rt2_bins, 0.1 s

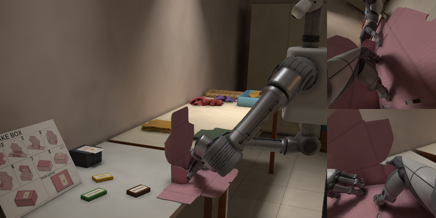R 520 -74 814, 28 84 -46, 94 -15 30, 74, tips 11 5 133, 24 97 135, 7 94 135, -12 90 131. L 496 64 794, 45 2 -89, -15 99 -5, 104, tips 9 12 132, 24 -115 134, 7 -113 136, -11 -113 131. Base. Camera -41 1653 1429, 38 -90 -19, -92 -40 2

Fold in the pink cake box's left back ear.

0 128 128 128 128 128 128 75 128 128 128 128 128 128 128 128 128 128 128 128 128 128 128 128 128 128 23 128 128 128 128 128 128 128 128 128 128 128 128 128 128 128
